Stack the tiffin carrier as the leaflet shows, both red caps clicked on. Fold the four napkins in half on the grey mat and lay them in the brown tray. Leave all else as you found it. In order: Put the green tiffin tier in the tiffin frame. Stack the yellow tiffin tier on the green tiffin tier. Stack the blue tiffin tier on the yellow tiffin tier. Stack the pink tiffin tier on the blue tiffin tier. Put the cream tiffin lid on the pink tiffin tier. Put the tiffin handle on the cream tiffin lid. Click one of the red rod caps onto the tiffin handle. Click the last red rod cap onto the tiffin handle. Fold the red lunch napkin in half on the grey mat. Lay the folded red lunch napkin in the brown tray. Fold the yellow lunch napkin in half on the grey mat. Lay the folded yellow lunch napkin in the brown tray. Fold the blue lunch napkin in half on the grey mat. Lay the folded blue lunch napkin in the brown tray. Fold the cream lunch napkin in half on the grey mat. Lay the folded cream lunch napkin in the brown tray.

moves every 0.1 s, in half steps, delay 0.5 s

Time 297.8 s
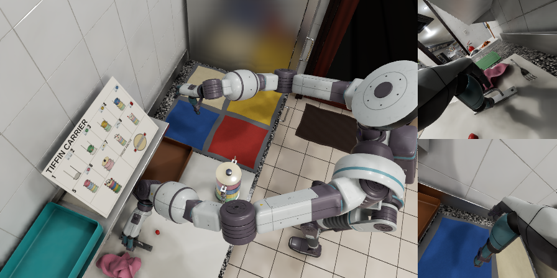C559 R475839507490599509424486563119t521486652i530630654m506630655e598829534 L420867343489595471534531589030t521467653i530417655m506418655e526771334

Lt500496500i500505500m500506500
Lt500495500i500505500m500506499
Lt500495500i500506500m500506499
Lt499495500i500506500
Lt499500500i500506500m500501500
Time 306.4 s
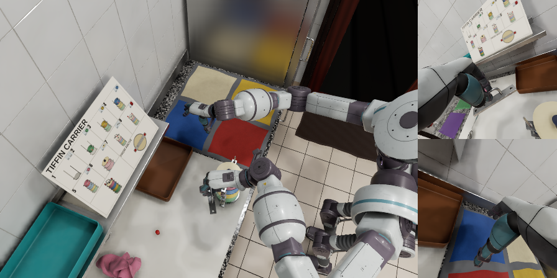C559 R487839479490599509424486564119t521486652i530630654m506630655e611829505 L504797374469595499595531503001t522454653i530433654m506434654e570734263

L539500558501524498500
L537502556500522500500e485494524
L531508545502518501500
L523516531502514501500
L511520517
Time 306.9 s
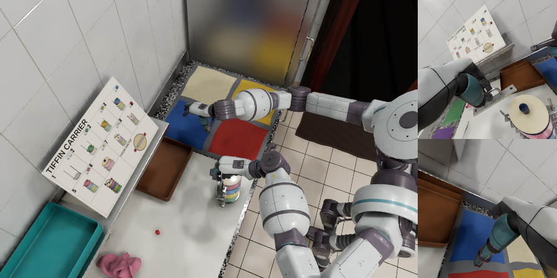C559 R487839479490599509424486564119t521486652i530630654m506630655e611829505 L514797389469595505593531483001t522454653i530433654m506434654e567731268

L504520506
L500514500501500498500
hold
hold
hold
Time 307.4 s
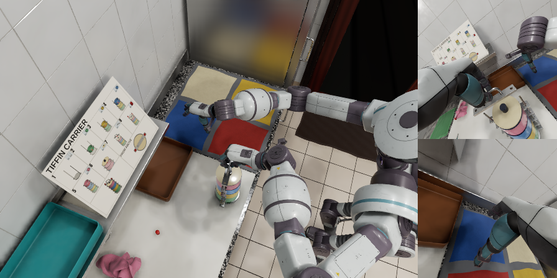C559 R487840480490599509424486564119t521486652i530630654m506630655e611829505 L522798402471595510589531467001t522454653i530433654m506434654e564729274

L500500500500502500500
hold
L500502500499504497500
L500504500498506495500
L497504501498506495500
L499504502499506496500
